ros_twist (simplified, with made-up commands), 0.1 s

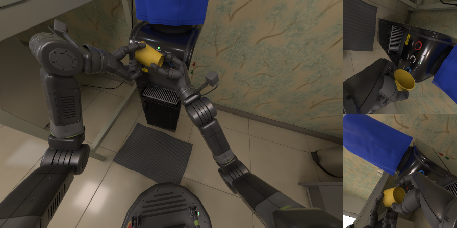R 609 -29 875, 51 84 19, 86 -50 -9, 44, tips 16 15 124, 24 74 126, 6 74 125, -10 41 61, -21 40 56. L 634 24 881, 47 -88 7, -23 -5 97, 38, tips 15 -9 124, 15 -81 125, 6 -44 68, -10 -41 61, -21 -41 55. Base. Head -8 38. Camera 251 -12 1115, 51 -11 -85, -13 -99 5

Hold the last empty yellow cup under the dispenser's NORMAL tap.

right_twist: {linear: {x: 0.000, y: 0.000, z: 0.000}, angular: {x: 0.00, y: 0.00, z: 0.00}}
right_gripper: {position: 0.030}
right_thumb: {thumb_x: 0.000, thumb_y: 0.000, thumb_z: 0.000}
right_index: {index_x: 0.000, index_y: 0.000, index_z: 0.000}
right_middle: {middle_x: 0.000, middle_y: 0.000, middle_z: 0.000}
right_ring: {ring_x: 0.000, ring_y: 0.000, ring_z: 0.000}
right_little: {little_x: 0.000, little_y: 0.000, little_z: 0.000}
left_twist: {linear: {x: 0.000, y: 0.000, z: 0.000}, angular: {x: 0.00, y: 0.00, z: 0.00}}
left_gripper: {position: 0.023}
left_thumb: {thumb_x: 0.000, thumb_y: 0.000, thumb_z: 0.000}
left_index: {index_x: 0.000, index_y: 0.000, index_z: 0.000}
left_middle: {middle_x: 0.000, middle_y: 0.000, middle_z: 0.000}
left_ring: {ring_x: 0.000, ring_y: 0.000, ring_z: 0.000}
left_little: {little_x: 0.000, little_y: 0.000, little_z: 0.000}
cmd_vel: {linear: {x: 0.000, y: 0.000}, angular: {z: 0.00}}
head: {pan: 0.00, tilt: 0.00}
